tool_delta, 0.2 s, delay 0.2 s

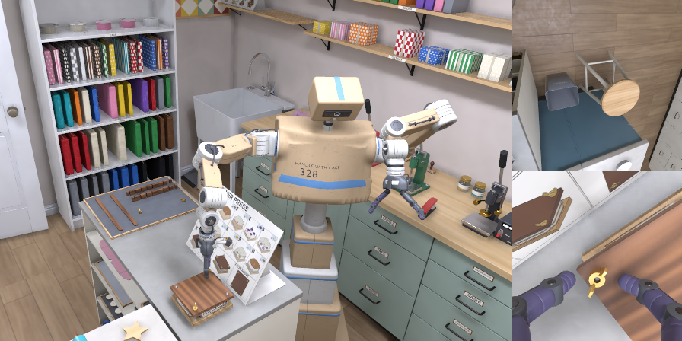R -119 1090 1241, 0 100 0, 2 0 -100, 40, tips 0 -29 146, 0 28 146. L 524 838 1254, 6 91 -42, 61 -36 -70, 126, tips 0 101 127, 0 -100 130. Base. Camera 2031, 3 48 88, 100 -5 0

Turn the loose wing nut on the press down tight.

R499500500500500391499t500500500i500500500 L500500500t500500499i500498499
